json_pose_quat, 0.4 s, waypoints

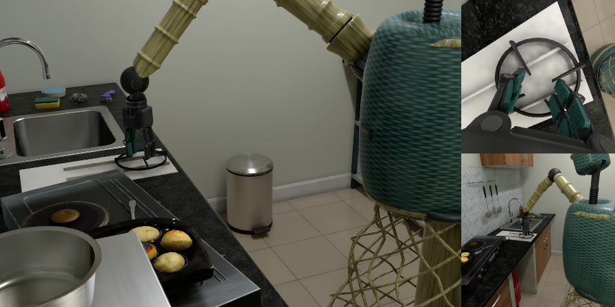R 762 -422 48, -1 1 -100, -81 58 1, 55. Base. Camera 825 1290 740, -19 -90 -39, -98 21 -1
{"arm": {"position": [0.762, -0.422, 0.048], "rotation": [0.001, 0.456, -0.890, -0.004], "gripper": 0.055}, "base": [0.000, 0.000, 0.000]}

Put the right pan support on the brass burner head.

{"arm": {"position": [0.788, -0.355, 0.144], "rotation": [0.001, 0.456, -0.890, -0.003], "gripper": 0.042}}
